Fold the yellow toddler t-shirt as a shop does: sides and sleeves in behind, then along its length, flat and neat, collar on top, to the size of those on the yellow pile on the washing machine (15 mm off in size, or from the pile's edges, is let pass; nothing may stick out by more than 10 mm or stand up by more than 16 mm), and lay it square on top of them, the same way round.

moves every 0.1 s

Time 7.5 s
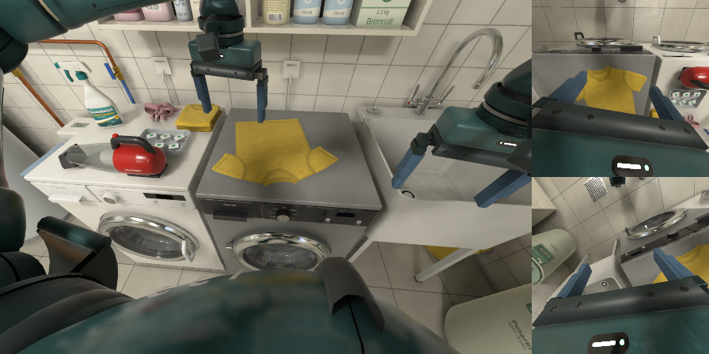C548 R569564299500600500405500530110e624521250 L483555343501600500404501529110e414513317 E518547

hold
R499500500500501500500 L500500500500501500500
R499501500500503500500 L500501501500503500500
R498501501500505500500 L500502501500505500500
R497502501500507500496 L501502501500507500496
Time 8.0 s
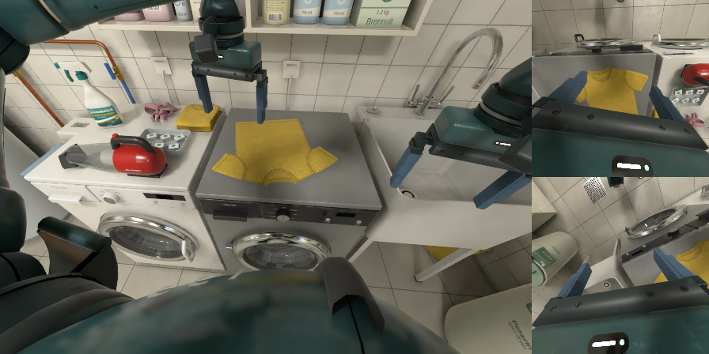C548 R568564299500600501406500535110e624521251 L483556343501600500406501534110e414514317 E518547

R497502501500508500500 L501502501500509500500
R497502501500510500496 L501502502500510500497
R496503502500512500500 L501503502500512500500
R495503502500514500497 L502504502500514500496
R494503502500515500500 L502505503500515500500
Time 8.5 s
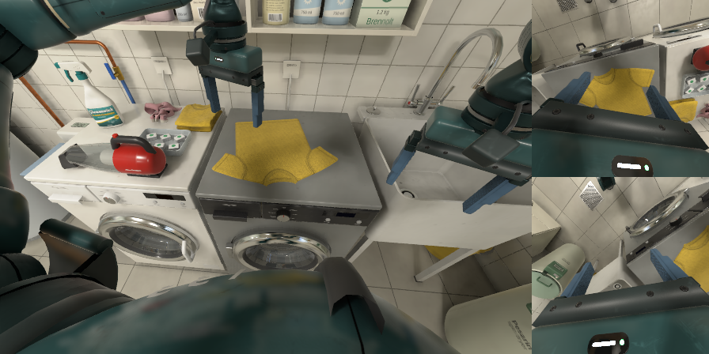C548 R566565299500600500415500552099e623521252 L484557344501600500414501552100e415515318 E518547

R493504502500516500497 L502504503500516500497
R493504502500517500500 L501505503500517500500
R494504502500517500497 L501505503500517500497
R494504502500517500500e496495504 L502504503500517500500
R494504503500517500497 L502504503500517500497e502500501
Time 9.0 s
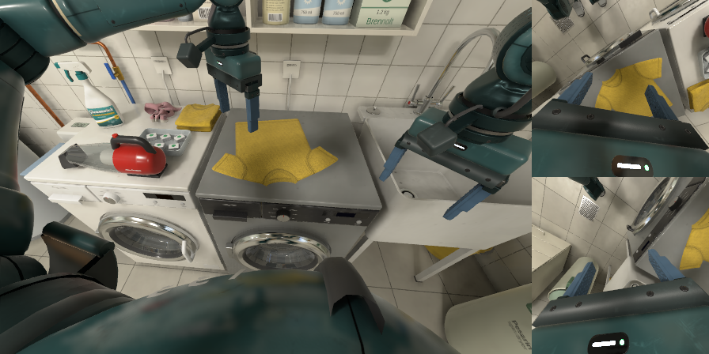C548 R562568301500600500437500578091e621520255 L485560346501600500437501577091e416518319 E518547

R494503503500517500500 L501505503500517500500
R494503502500517500496 L501504503500517500497
R494504502500517500500 L502505502500517500500
R494504502500517500497 L502504502500517500497
R493504502500517500500 L502505503500517500500
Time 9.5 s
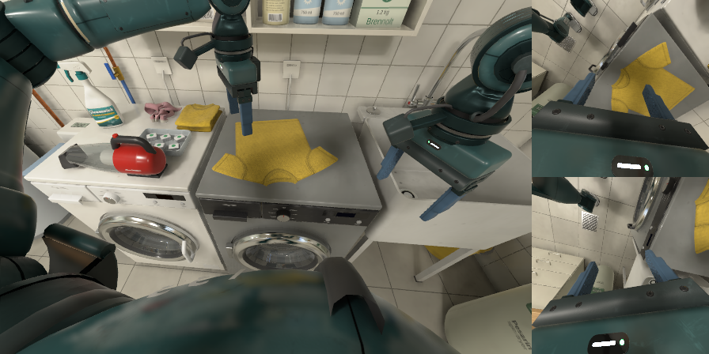C548 R559570302500600500464500593083e619519258 L486562347500600500464501593085e417519320 E518547

R493504502501517500497 L502505503500517500496
R494504503501517500500 L502505503500517500500
R494504502500517500497 L502504503500517500497
R494504502500517500500 L501504503500517500500
R493504502500516500497 L501504503500517500497e501499500
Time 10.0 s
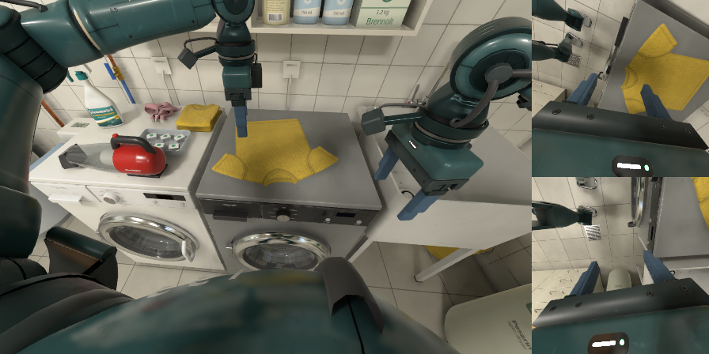C548 R556572303500600500495500600075e617518261 L486565349500600499495501600075e418521321 E518547

R493503502500517500500e495495504 L502505503500517500500e501500501
R494503502500517500496e495494504 L502504503500517500497
R494504502500517500500 L501505503500516500500
R494504502500517500497 L501505503501517500497
R493503503500517500500 L502505503500517500500
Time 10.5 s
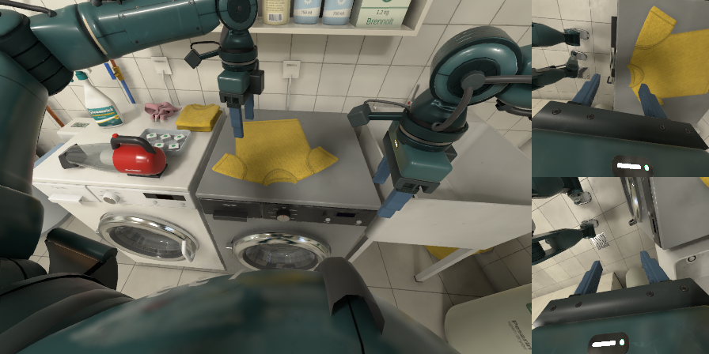C548 R552574304500600500527500596067e615517263 L487567351500600500527500596069e419522322 E518547

R493503503500516500497 L502504502500517500497
R494504502500517500500 L502504503500517500500
R494504502500517500497 L502505503500517500496
R494504502501517500500 L502505503500517500500
R494504502501517500497 L502505503500517500497
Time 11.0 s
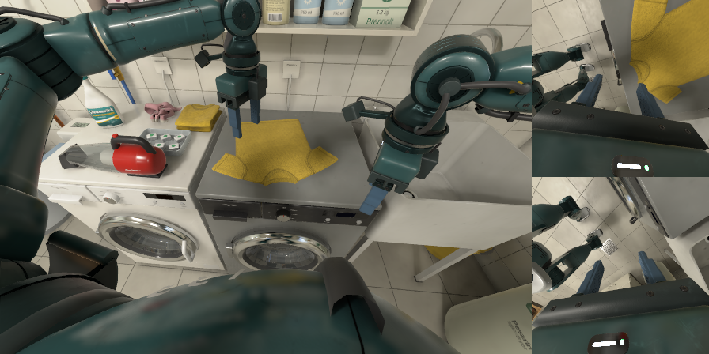C548 R549576305500600500553500585061e612516266 L488569352500600500553500585062e420525323 E518547

R494504502500517500500 L502504502500517500500
R493503502500517500497e494495504 L501504502500517500497e501500500
R493504502500517500500e494495504 L501505503500517500500e501500500
R494504502500517500496e495497504 L501505503500516500497e501501501
R494504502500517500500 L502504503500517499500
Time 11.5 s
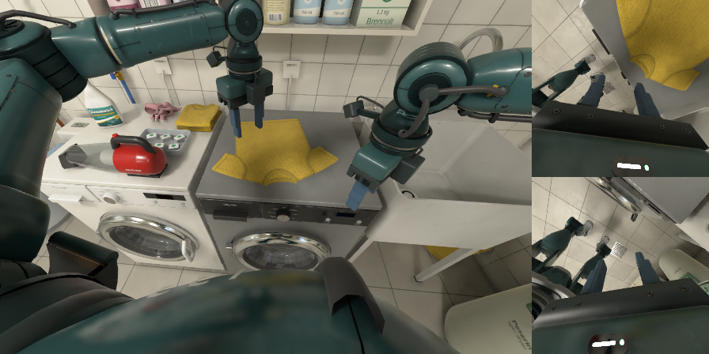C548 R546578307500600500579500562051e609514268 L489572354500600500578500562053e421525323 E518547

R494504502500516500500 L502504503500517500497
R494504502500516500500 L502505503500516500500
R494503502500516501496 L502504503500515500500
R494503502500514500500 L501504502500514500500
R495503502500512500500 L501503502500513500497
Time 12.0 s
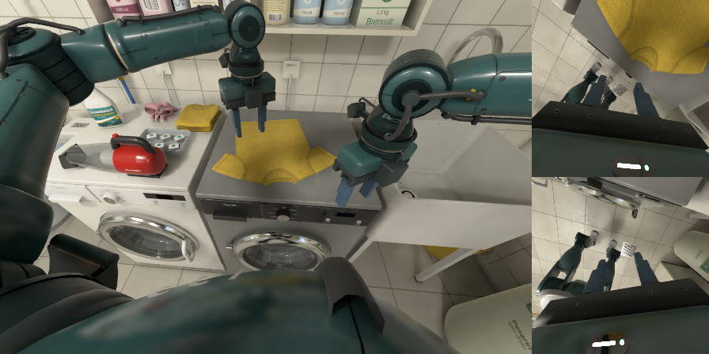C548 R543579308500600500592500539047e606514271 L490574355500600500592500540050e422527324 E518547

R496502502501511500500 L501503502500511500500
R497502501501509500497 L501502502500509500500
R497502501500507500500 L501502501500507500500
R498501501500505500500 L501501501500505499500
R499501500500503500500 L500501501500503499500
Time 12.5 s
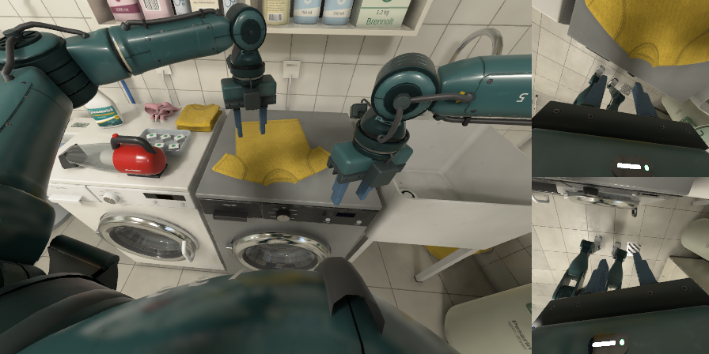C548 R541580308500600500597500524044e605514272 L490575356500600500597500525047e423528324 E518547

L500501500500502500500
hold
hold
hold
B505498498
B517494492
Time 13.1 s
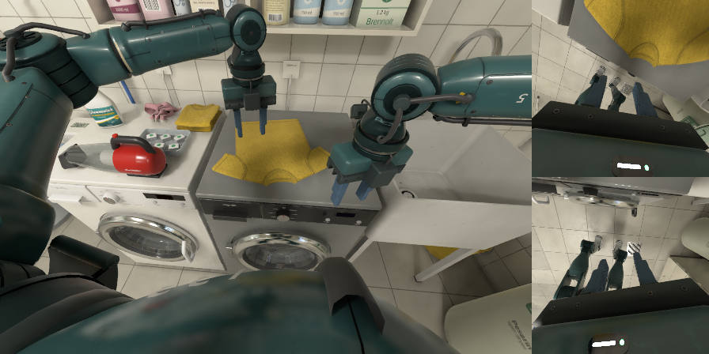C548 R541581308500600500597500524044e605514272 L490576356500600500597500523047e423529325 E518547

L501500501 B529489486
B533488484
B526491488
hold
B501499499
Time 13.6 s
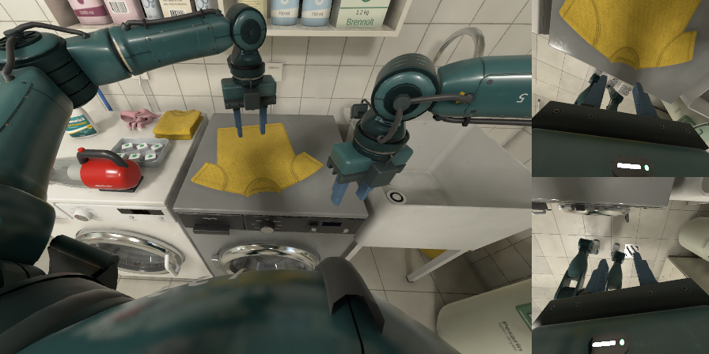C548 R541581308500600500597500524044e604514271 L490576356500600499597500523047e422528324 E518547

R498498498 B499500500
B502500499
B504499498
B505498498
B505498497
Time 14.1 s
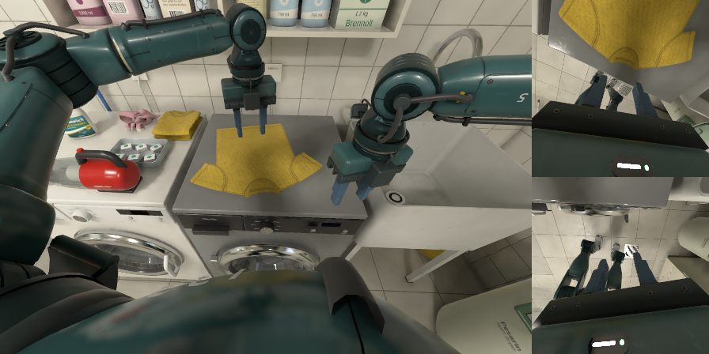C548 R541581308500600500597500524044e605514272 L490575356500600500597500523047e423528324 E518547

B506498497
B507497496
B508497496
B509497496
B509497496
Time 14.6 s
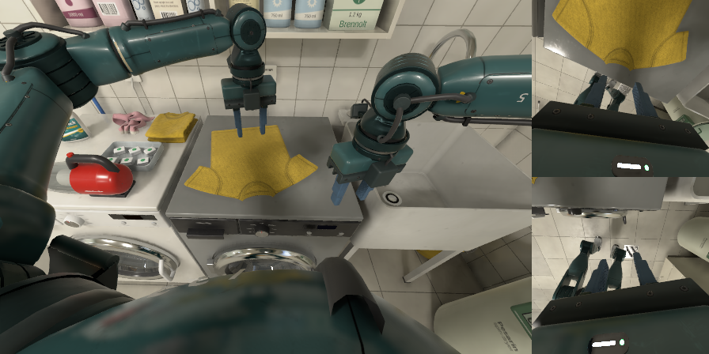C548 R541581308500600500597500524044e605514272 L490575356500600500597500523047e423528325 E518547

B509497496
B510497495
B510496495
B510496495
B510496495
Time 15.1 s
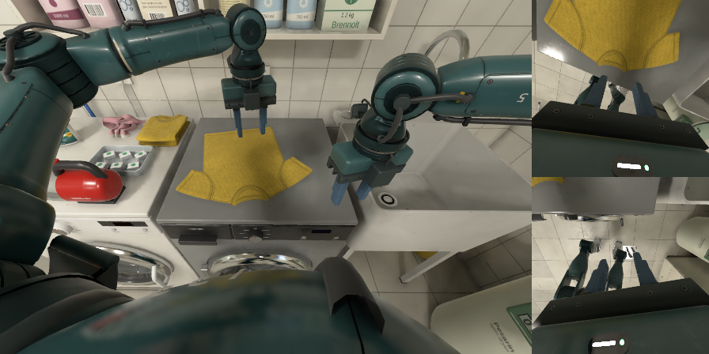C548 R541581308500600500597500524044e605514272 L490575356500600500597500523047e423528324 E518547

B511496495
B511496495
B510497496
B509497496
B509497496
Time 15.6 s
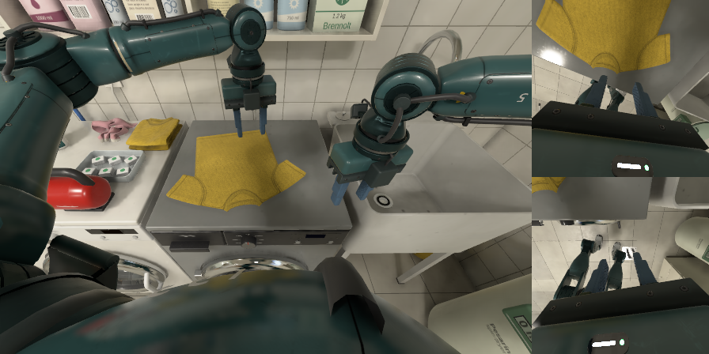C548 R541581308500600500597500524044e605514272 L490575356500600500597500523047e423528324 E518547

B509497495
B508497496
B507497496
B507497497
B506498497
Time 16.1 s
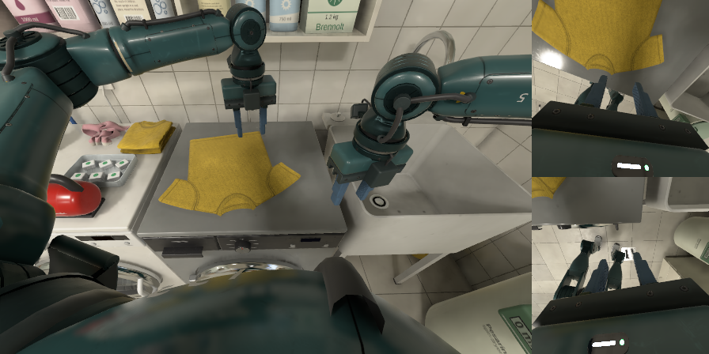C548 R541580308500600500597500524044e605514272 L490575356500600500597500523047e423528325 E518547

B505499498
B504499498
B504499498
hold
B501499500
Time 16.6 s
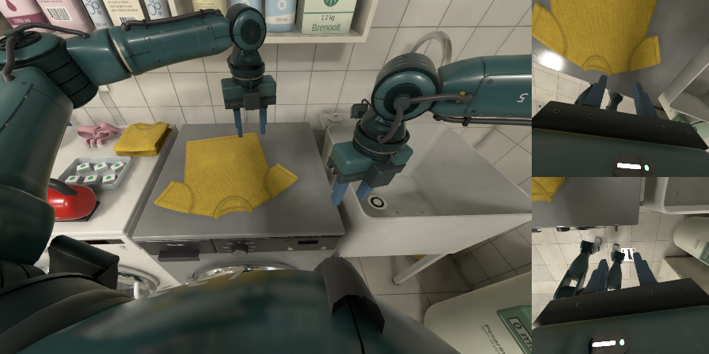C548 R541581308500600500597500524044e605514272 L490575356500600500597500523047e423528324 E518547

hold
hold
B501500499
hold
B502499499
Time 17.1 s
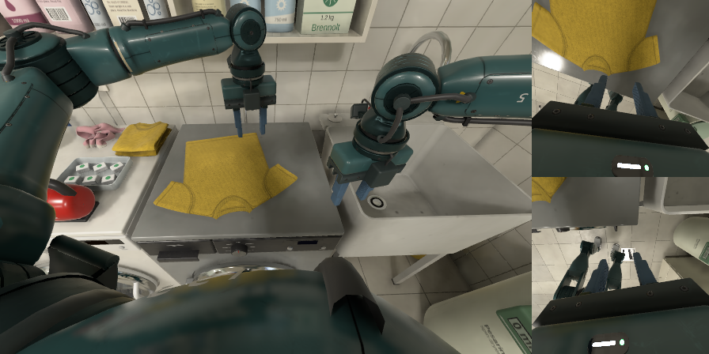C548 R541580308500600500597500524044e605514272 L490575356500600500597500523047e423528324 E518547

B503499499
hold
B503499498
B503499498
B504499498
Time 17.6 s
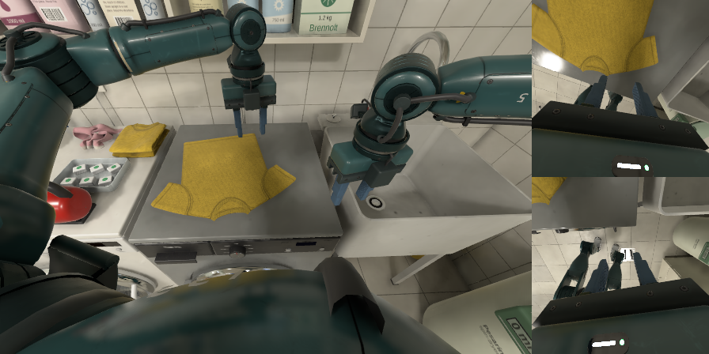C548 R541580308500600500597500524044e605514272 L490575356500600500597500523047e423528325 E518547

B504499498
B505498498
B505498498
B505498498
B504498498
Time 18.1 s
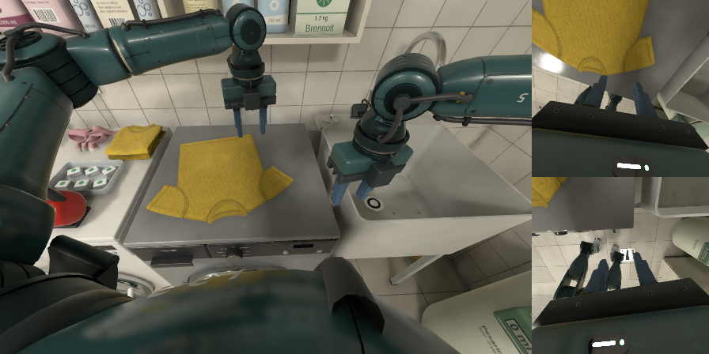C548 R541581308500600500597500524044e605514272 L490575356500600500597500523047e423528324 E518547

B505498498
B505498497
B498501501
B492502504
B489503506
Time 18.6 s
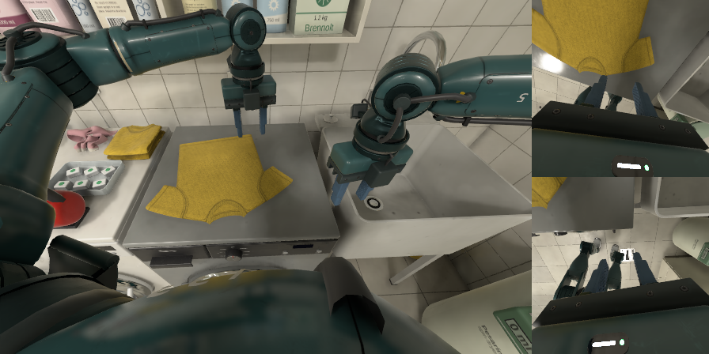C548 R541581308500600500597500524044e604513272 L490576356500600500597500523047e422528324 E518547

hold
hold
hold
hold
hold
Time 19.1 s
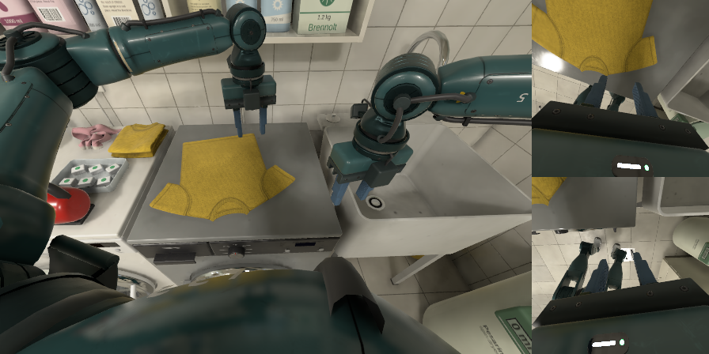C548 R541581308500600500597500524044e605514272 L490575356500600500597500523047e423528324 E518547

hold
hold
hold
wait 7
B499500501
B497501502
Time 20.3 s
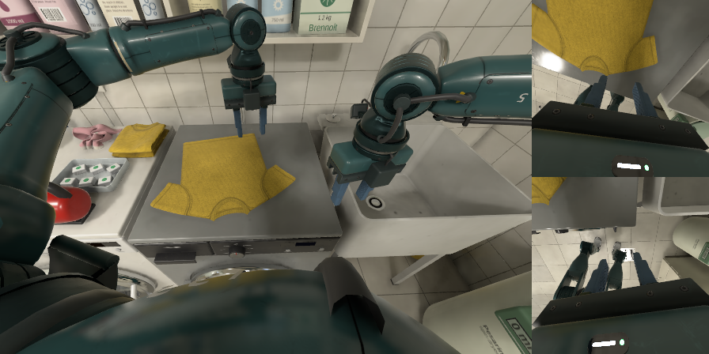C548 R541581308500600500597500524044e605514272 L490575356500600500597500523047e423528324 E518547

B495502502
B495502502
B501500500
R500505500e500505500 L500505500e500505500
R501513501e500513500 L501513501e500512500
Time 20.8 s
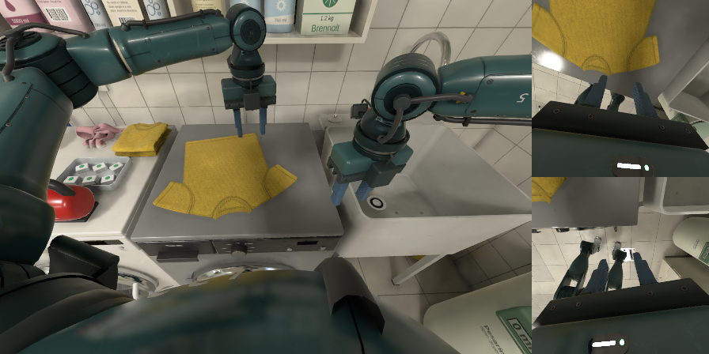C548 R541581308500600500597500524044e605514272 L490575356500600500597500523047e423528324 E518547

R500521500e500520500 L500521500e500520500
R499522499e500522500 L499522499e500523500
R500523500e500522500 L500523500e500523500
R501518501e500519500 L501518501e500519500
R500510500e500512500 L500510500e500511500
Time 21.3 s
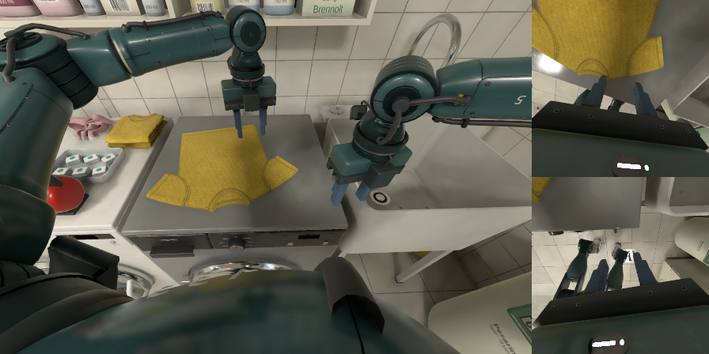C548 R541581308500600500597500524044e605514272 L490576356500600500597500523047e423529324 E518547

hold
hold
hold
hold
R498502502 L499502504501500500500
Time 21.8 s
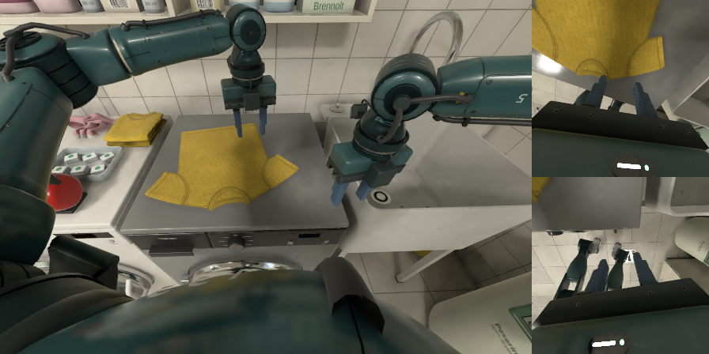C548 R541581308500600500597500524044e605514272 L490576356500600500597500523047e423529324 E518547

R495503503 L498504508502500500500
R492505505 L497506512503500501500
R490506507 L497507514504500501500
R488508509 L496509518505500501500
R486509511 L495511522506500502500
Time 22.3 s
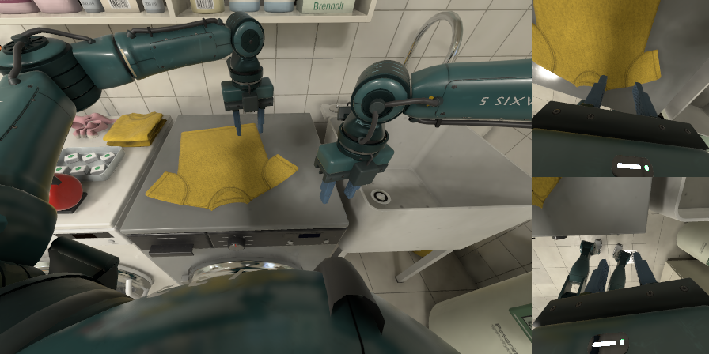C548 R536584312500600500597500524044e601515276 L488579364498600507597500523047e423530325 E518547

R483511513 L494512526507500502500
R481512514 L493513529508500502500
R479512514 L492514531509500501500
R479512514 L492515531509500502500
R480512514 L493514531509500502500
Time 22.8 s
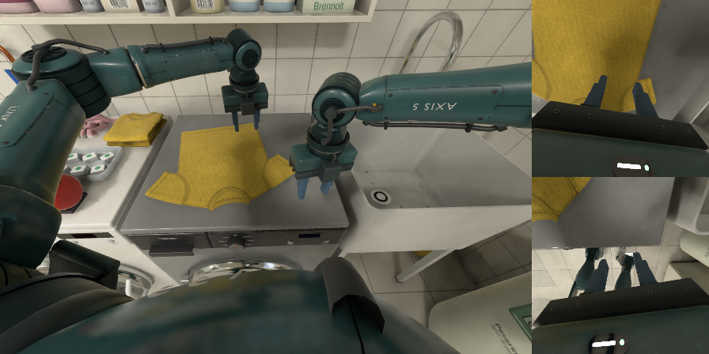C548 R526590319500600500597500523044e590519284 L485587379495598521597500523047e425533326 E518547

R480513515 L494514530509500502500
R479512515 L493514531509500502500e505503501
R479512515 L492514531509500502500
R480512514 L492513531509500502500
R480512514 L493514530508500502500
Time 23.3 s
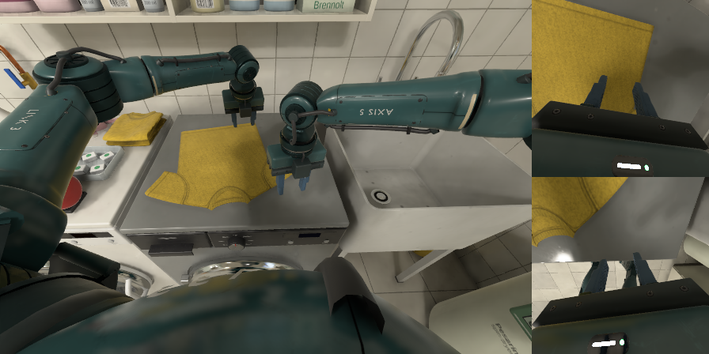C548 R515596327500600500597500523044e578524290 L481593396491593536597500523047e428535327 E518547

R479512515 L493514530508500502500
R479512515 L493514530509500501500
R479513514 L493514531509500501500
R480512514 L493513531509500502500
R480512514 L493513530509500502500
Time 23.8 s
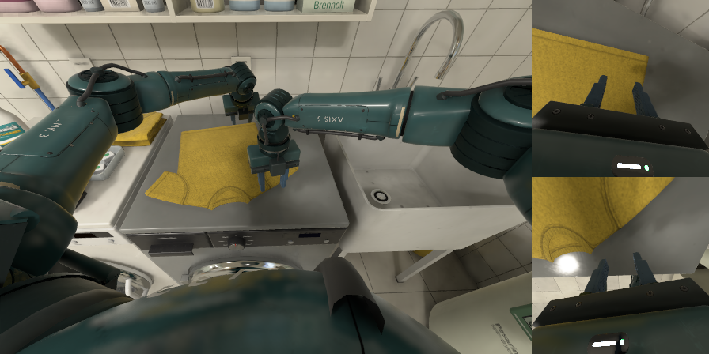C548 R504602335500600499597500523044e565531294 L477601412488586550597500523047e435541328 E518547

R481512514 L493513529509500502500
R482511513 L493513527508500502500
R484509511 L495511524507500501500
R487508510 L496509520506500501500
R489507508 L497507516505500501500
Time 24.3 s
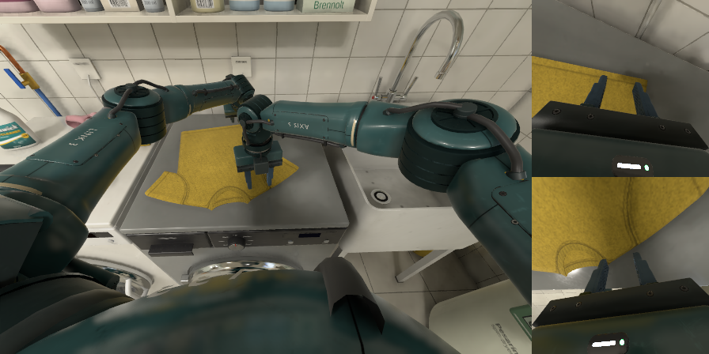C548 R495608341500600499597500523044e552537294 L473606425485579560597500523047e443547328 E518547

R492505506 L497505512504500501500
R494503504 L498504509
R497501502
hold
L500499500501500500500
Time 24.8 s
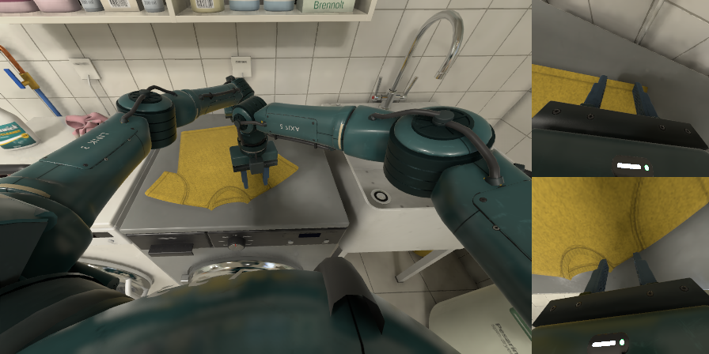C548 R493609342500600499597500523044e548539294 L473608428485577562597500523047e447550328 E518547

R500500501
hold
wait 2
L500501500
R499502500 L500502500
R499503500 L500503499
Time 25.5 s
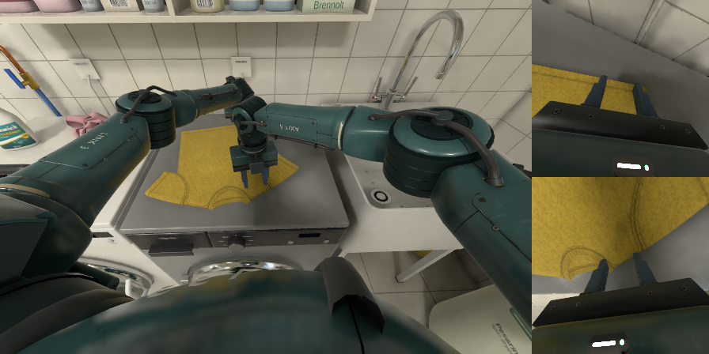C548 R493609343500600500597500523044e547539294 L473608428485577563597500523047e447550328 E518547

R499504500 L499503499
R499504500 L499505499
R498505499501500500500 L500506499
R498506499 L500506498
R498506500 L499505498
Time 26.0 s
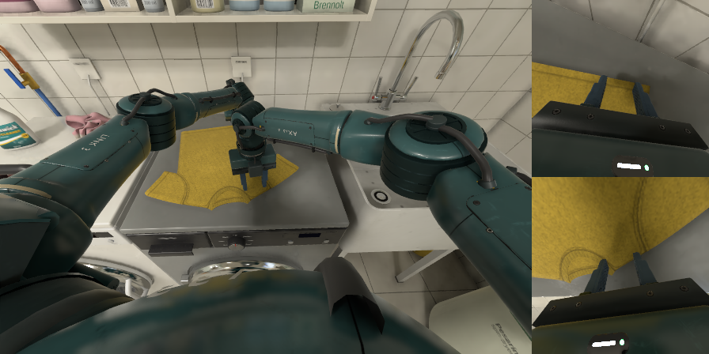C548 R492612342500600500597500523044e547541294 L473610427485577563597500523047e447551328 E518547

R499506500 L499506499
R499506500 L500506499
R500506500 L501506499
R499505500 L500505500
R499505500 L500505500
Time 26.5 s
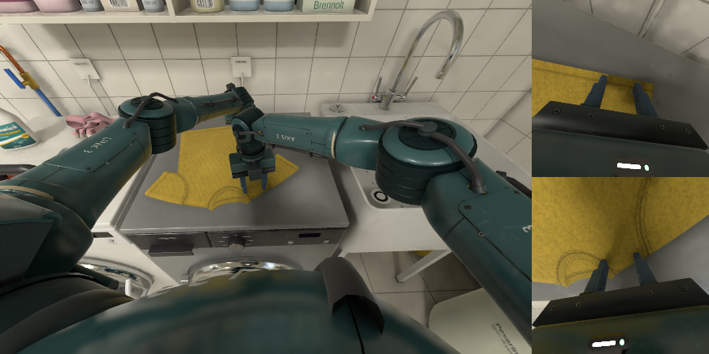C548 R492615343500600500597500523044e546542294 L472613427485577563597500523047e447553328 E518547

R500506500 L500505500
R500506500 L500506500
R500506500 L500506500500500500497
R500500500 L500499500
L500499500
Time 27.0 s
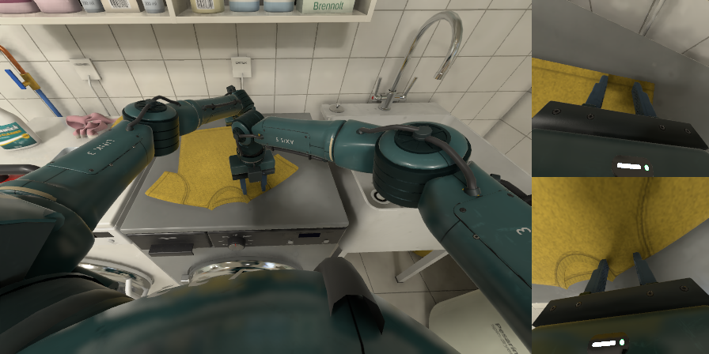C547 R492616343500600501597500523044e545543294 L472615427485576563597500523044e448553328 E518547

hold
hold
hold
hold
R501501499 L500501500
L500502501
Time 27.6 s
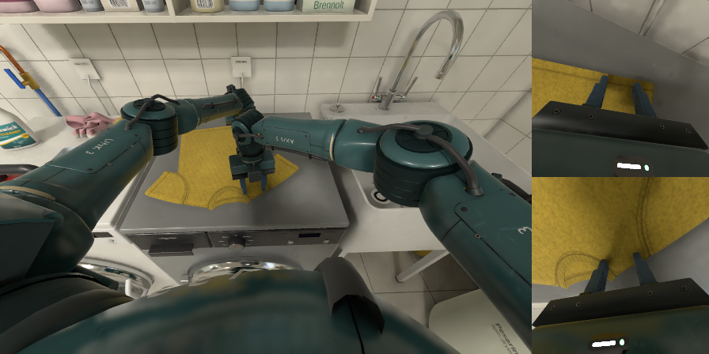C548 R492616342500600500597500523044e546543294 L472614427485577563597500523044e447553328 E518547

R501502500
L500503502
R500503500
hold
hold
hold
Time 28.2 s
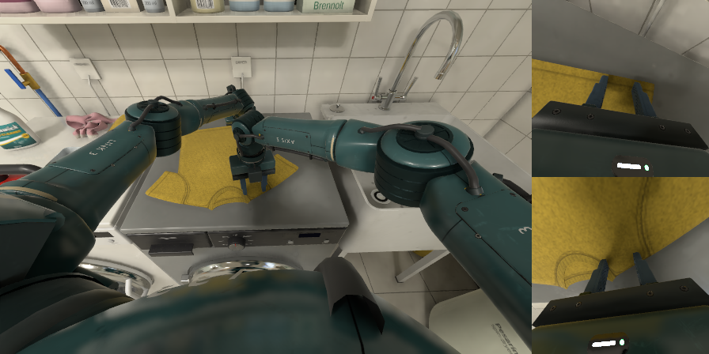C548 R492616343500600501597500523044e546543294 L472615427485576563597500524044e449554328 E518547

L500504501
hold
hold
L499504500499500500503
R500504500 L499504501499500500503
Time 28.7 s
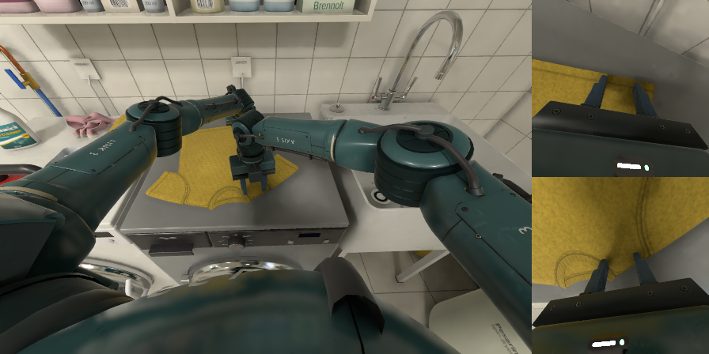C547 R492616343500600501597500523044e546543294 L472615428485577563597500524046e449554328 E518547

hold
R500503500500500499494 L500504500500500500490
L500504500500500500490
L499504501
L499504501499500501503
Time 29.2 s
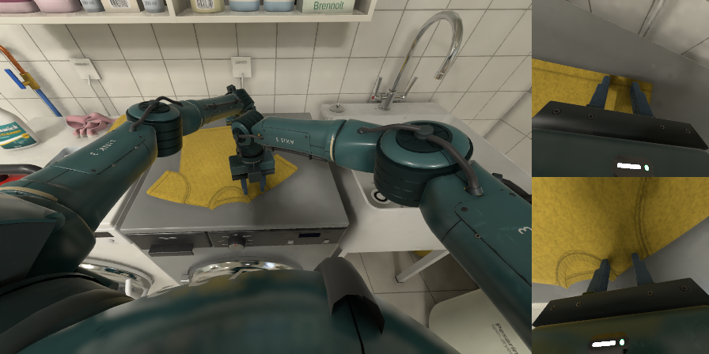C547 R492616343500600501597500523039e546543294 L473615428485576563597500524039e449554328 E518547

R501504501499500500497 L499504501499500500490
L499504500499500500495
R501503501
L499505501
R501503500500500499496 L499505501500500500497
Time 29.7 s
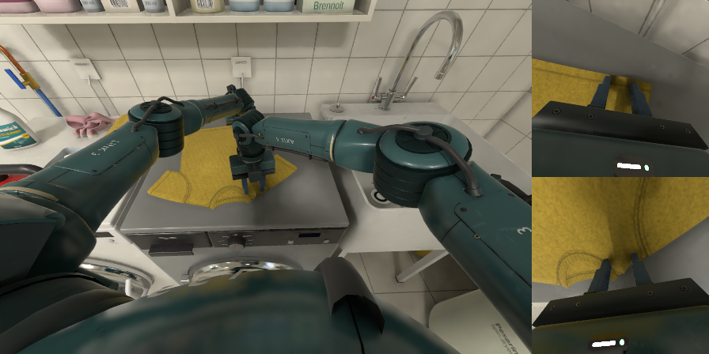C547 R492616343499600500597501523036e545544294 L473615428485577562597500524034e450554328 E518547

L499504500
hold
L499505501
R501504500500500500496 L499505501499500501497
L499504500499500501497
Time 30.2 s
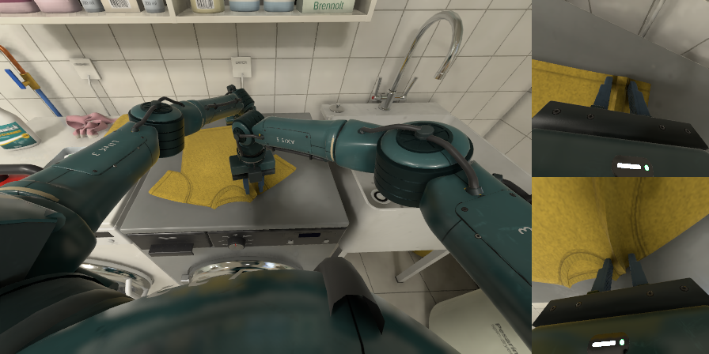C547 R492616343499600501597501523028e546543294 L473615428485576563597500524029e450554328 E518547

R501503501
L499505500
R500504500500500499496 L499505500500500500495
hold
R500503500
